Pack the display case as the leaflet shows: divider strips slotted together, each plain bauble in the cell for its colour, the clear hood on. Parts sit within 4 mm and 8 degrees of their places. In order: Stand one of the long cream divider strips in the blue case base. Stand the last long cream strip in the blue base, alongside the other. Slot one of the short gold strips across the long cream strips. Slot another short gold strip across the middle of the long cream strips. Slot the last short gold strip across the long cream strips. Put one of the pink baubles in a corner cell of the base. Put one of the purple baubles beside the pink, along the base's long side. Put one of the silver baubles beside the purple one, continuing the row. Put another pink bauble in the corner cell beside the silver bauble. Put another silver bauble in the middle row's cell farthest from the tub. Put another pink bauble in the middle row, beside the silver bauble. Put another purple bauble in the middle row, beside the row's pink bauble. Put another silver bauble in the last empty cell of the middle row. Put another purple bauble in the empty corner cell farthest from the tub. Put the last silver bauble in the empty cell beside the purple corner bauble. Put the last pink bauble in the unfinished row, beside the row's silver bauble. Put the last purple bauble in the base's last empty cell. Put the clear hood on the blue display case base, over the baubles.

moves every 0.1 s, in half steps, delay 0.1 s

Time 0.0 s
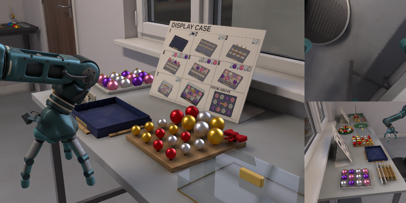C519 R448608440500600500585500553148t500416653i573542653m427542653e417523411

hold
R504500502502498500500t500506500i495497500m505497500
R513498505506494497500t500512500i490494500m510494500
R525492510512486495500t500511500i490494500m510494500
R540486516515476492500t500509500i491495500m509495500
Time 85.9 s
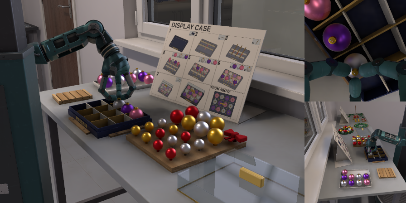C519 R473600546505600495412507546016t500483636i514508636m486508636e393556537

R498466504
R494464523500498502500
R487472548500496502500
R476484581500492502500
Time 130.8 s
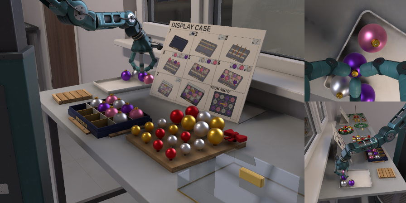C519 R490600639500600500413500451013t500486637i513508636m487508637e432529582

Rt500505500i496498500m504497500
Rt500504500i496498500m504497500
Rt500500499i499500500m501500500
Rt500501498i497498497m503498497
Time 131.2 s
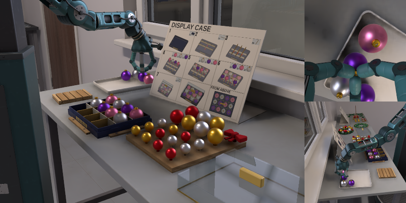C519 R491600639500600500413500451005t500490637i510506637m490506638e432529582

Rt500503497i495497495m505497495
R500492500t500503498i496498496
R500474500
R500454498500502500500i495497496m505497496
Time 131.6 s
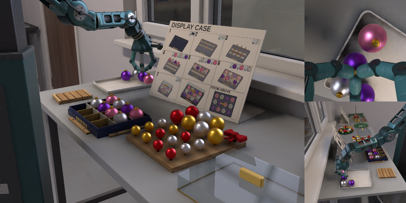C519 R491599639500600500413500451005t500490636i510506636m490506636e431530582

R497436492500504500500t500504497i494497496m506497495
R493438471500510500500i493496495m507496495
R488456439500520502500
R481478409500530502500
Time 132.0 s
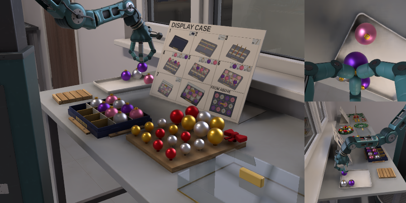C519 R490586634500600500410501456005t500490636i510506636m490506636e428535577

R477492390498538502500
R474500378498542502500
R476502376498542502500
R476502376498542502500
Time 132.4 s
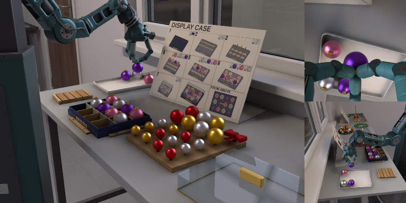C519 R485584610500600501402500483005t500490636i510506636m490506636e420546562

R476502376498542502500
R474502376498542502500
R473502374496544502500
R473502374496544502500
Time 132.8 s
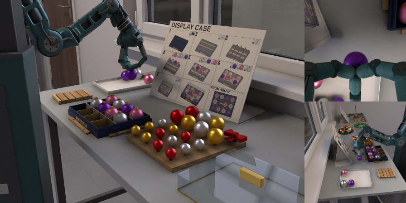C519 R480584584499600502401499514005t500490636i510506636m490506636e411552550

R476502376498542502500
R475502374498542502500
R475500374496542502500
R474500376496542502500
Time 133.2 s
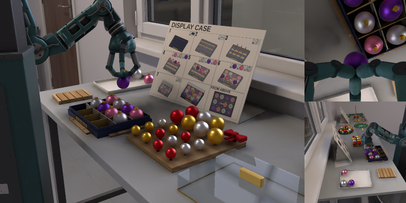C519 R474584557498600502410498544005t500490636i510506636m490506636e403555541

R474502378498544500500
R476502376498544500500
R475500374496542502500
R476500382496540502500
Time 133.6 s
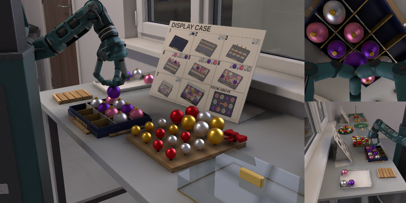C519 R469584530498600502429497570005t500490636i510506636m490506636e399555536

R477502392496536502500
R481516413496530502500
R488538439496520500500
R492550465498512500500
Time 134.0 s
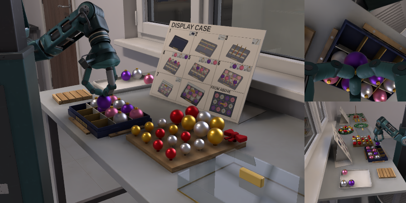C519 R465587509497600502448497585005t500490636i510506636m490506636e398555535

R496546484498506500500
R500532496
R500516500
hold
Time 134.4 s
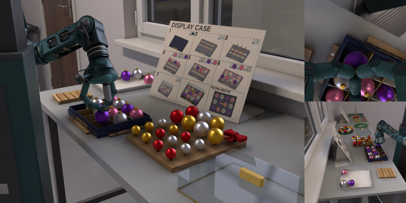C519 R464595506497600501451498587005t500490636i510506636m490506636e396556535

hold
hold
R500510500499500494500
R500518500501500488500
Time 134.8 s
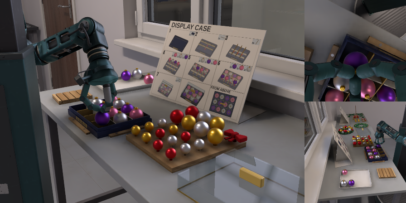C519 R465596506499600500451499587005t500490636i510506636m490506636e395556535

R498520500501500490500
R498518500499500494500
R500512500
R500504500500500498500
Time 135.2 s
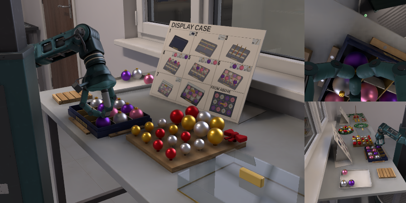C519 R464600506504600501451501587005t500490636i510506636m490506636e391556536

hold
hold
Rt500502499i497498498m504498498
Rt500501500i499500500m501500500
Rt500499500i501500500m499501500
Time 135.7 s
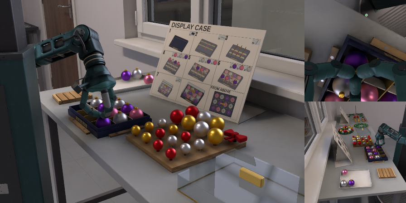C519 R464600506504600501451501587005t500490636i510506636m490506637e391556536

Rt500498500i502501500m498501500
Rt500497500i503502500m497502500
R500500500500498500500t500494500i505503500m495503500
Ri503502500m496502500
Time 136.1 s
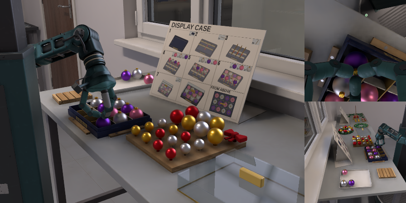C519 R464600506504600501451501587012t500486636i513507636m487507637e391556536

hold
R500498500
R500484500
R500468502
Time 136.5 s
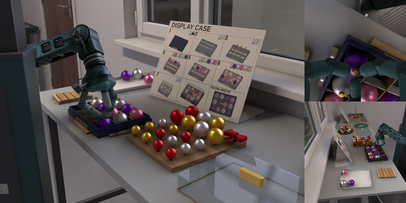C519 R464598506504600501451501587017t500483636i514508636m485509637e391556536

R502464518500494500500
R506470538500488500500
R511482567500478500500
R513494593500470500500
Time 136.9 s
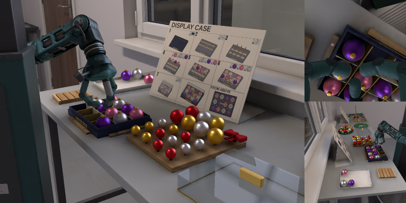C519 R466592514505600501443502582017t500483636i514508636m485509637e391556536

R515500611500464500500
R518502621500460498500
R518500623502460498500
R518500623502460498500
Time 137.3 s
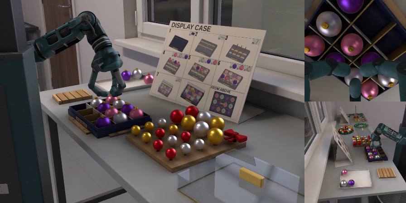C519 R469592539505600501422504563017t500483636i514508636m485509637e391556536

R518500623502460498500
R520500625502458498500
R518502623502458498500
R518500625500460498500
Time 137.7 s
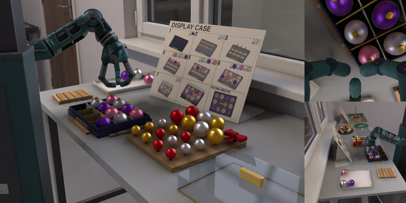C519 R472592566506600502407505536017t500483636i514508636m485509637e398555540

R518500625500460498500
R520500623502460498500
R520500623502460498500
R518500623500460498500
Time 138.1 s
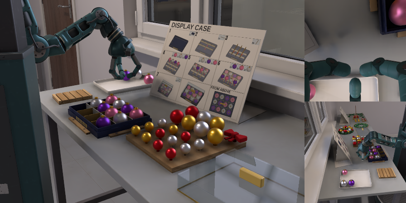C519 R476592593507600503400507507017t500483636i514508636m485509637e407553550

R518500625500458498500
R518498623502458496500
R518498623502460496500
R518500621500460496500
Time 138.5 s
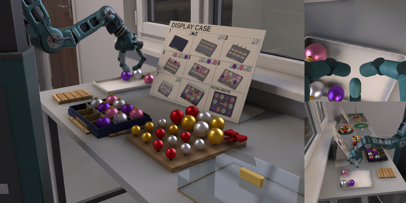C519 R479592619508600504403508476017t500483636i514508636m485509637e415547564

R520498621500460496500
R519498615500462498500
R516498597502468498500
R512500577502474498500
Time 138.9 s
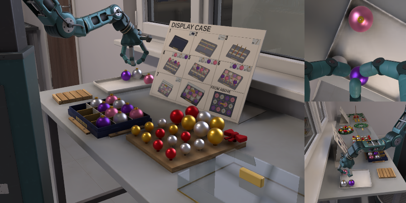C519 R483592644508600505413509451017t500483636i514508636m485509637e423536580

R509504549502484498500
R506508523502492498500
R503506508
hold
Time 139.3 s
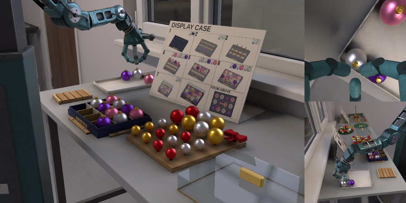C519 R484593651508599505418510444017t500483636i514508636m485509637e426531585

hold
hold
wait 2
R500514500
R498528500
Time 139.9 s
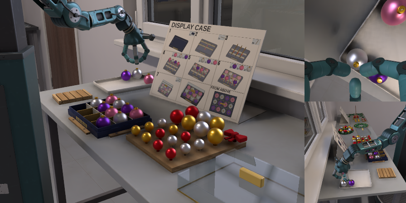C519 R484593651509599506418511444017t500483636i514508636m485509637e426531585

R500532502
R500528502
R500516500
hold
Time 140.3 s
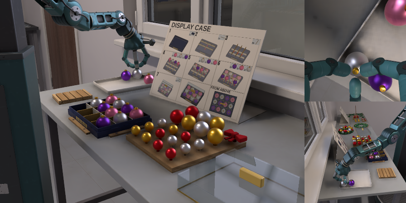C519 R484600651508599506418510444017t500483636i514508636m485509637e426530586

R500500500
hold
R500500500
Rt500503500i498499500m503499500
Rt500505500i496498500m504497500
Rt500505500
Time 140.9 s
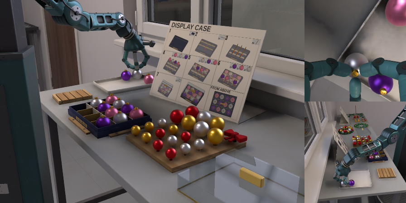C519 R484600651509599506418510444013t500486636i513507636m487508637e426530586

Rt500504500i496498500m505497500
Rt500504500i496498500m505497500
Rt500504500i496498500
Rt500500499i499499499m501499499
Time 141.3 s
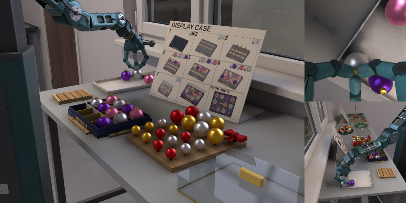C519 R484600651509599506418511444005t500490637i510506637m491505638e426530586

Rt500502498i496498496m504498496
R500500500t500502497i495497495m505497495
R500484500
R500464500t500503498
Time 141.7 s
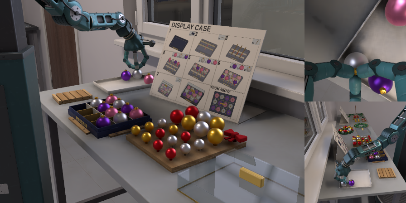C519 R484599651509599506418510444005t500489636i510506636m491505636e426530585

R499444494t500504497i494497496m505497496
R496434484500504500500t500505497m506497496
R489446455500514502500
R482468423498522502500
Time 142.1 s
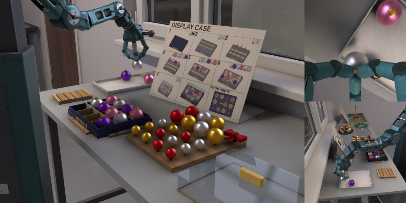C519 R483586647509599506415511448005t500489636i510506636m491505636e424535581

R478486398498528502500
R474496384498532502500
R474500376498536502500
R474500378498536502500
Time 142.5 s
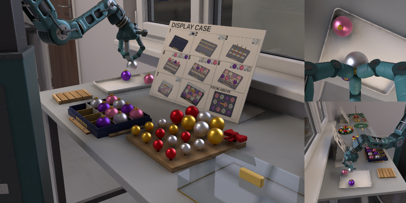C519 R478584622509600504406510468005t500489636i510506636m491505636e415546566

R474502378496536502500
R474504378496536502500
R474502376496536502500
R474502376498536502500
